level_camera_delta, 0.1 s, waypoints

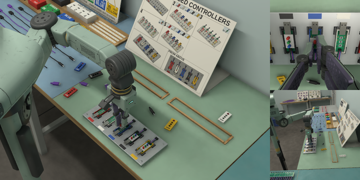R -44 951 841, 0 100 0, -68 0 73, 5. Base. Camera 1006, 0 69 72, 100 0 0

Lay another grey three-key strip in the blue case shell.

R500500500500499500495 B500500500
